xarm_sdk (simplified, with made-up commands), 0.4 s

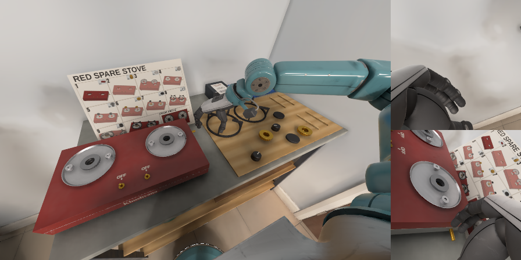R 472 -213 942, 0 0 -100, 70 72 0, 66, tips 15 7 124, 24 87 125, 7 87 125. L 543 522 1007, 0 0 -100, -95 -31 0, 22, tips 15 -28 124, 23 -65 125, 7 -65 125. Base. Head -23 46. Camera 178 -31 1276, 64 -27 -72, -39 -92 0
right.set_servo_cartesian([472.1, -213.3, 942.3, 179.9, -0.2, 135.9])
right.set_gripper_position(580)
right.move_thumb(15.0, 6.6, 124.3)
right.move_index(23.6, 86.8, 125.2)
right.move_middle(6.7, 87.4, 124.8)
left.set_servo_cartesian([543.4, 521.9, 1007.2, -179.8, -0.2, -72.2])
left.set_gripper_position(196)
left.move_thumb(15.3, -28.3, 124.3)
left.move_index(23.4, -65.5, 125.1)
left.move_middle(6.5, -65.4, 125.3)
base.move(0.0, 0.0, 0.0)
head.move(-22.8, 45.8)

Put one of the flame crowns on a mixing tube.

right.set_servo_cartesian([450.7, -308.3, 928.6, 180.3, -0.3, 135.8])
right.set_gripper_position(579)
right.move_thumb(15.1, 6.3, 124.3)
right.move_index(23.4, 87.3, 125.2)
right.move_middle(6.6, 87.3, 124.8)
left.set_servo_cartesian([543.8, 522.0, 1006.8, -179.8, -0.2, -72.2])
left.set_gripper_position(199)
left.move_thumb(15.1, -28.1, 124.3)
left.move_index(23.4, -65.6, 125.0)
left.move_middle(6.7, -64.9, 125.3)
base.move(0.1, -0.1, 0.0)
head.move(-22.7, 45.8)
